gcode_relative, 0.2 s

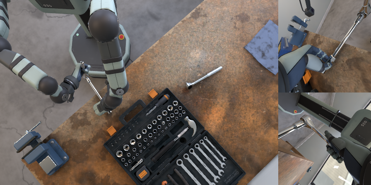R 375 164 93, -28 85 -45, -91 -39 -17, 0, tips 53 82 65, 19 37 49, 4 36 44, -10 35 39. L 536 209 23, -6 15 -99, -48 86 16, 13, tips 13 -26 104, 18 -52 104, 4 -51 105, -10 -49 102. Camera 568 378 984, -11 -1 -99, -6 100 0

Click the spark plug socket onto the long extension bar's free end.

T1 G91 G1 X-1.0 Y-1.7 Z-0.3 A-0.5 B0.5 C-0.5 S0.0
T2 G91 G1 X0.1 Y0.3 Z-0.1 A0.0 B0.0 C0.0 S0.1
